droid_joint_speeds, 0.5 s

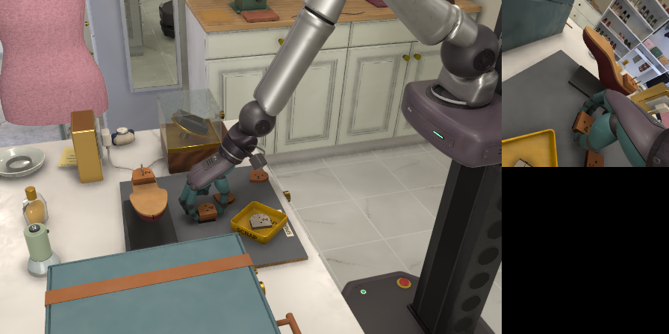R joints 3 57 1 94 -4 -8 1, 642 1 31, 0 0 -100, 100 1 0, 40, tips 15 19 125, 24 74 126, 6 74 125, -10 40 66, -21 39 59. Torso joints 759. Camera 815 889 734, -25 -80 -54, -96 28 2

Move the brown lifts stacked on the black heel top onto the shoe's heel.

[0.00, 0.00, 0.00, 0.00, 0.00, 0.00, 0.00, 0.77, 0.002, 0.018, -0.004, -0.001, -0.008, -0.003, 0.000, -0.005, -0.001, 0.000, 0.000, -0.006, 0.000, 0.000, -0.004, 0.000]
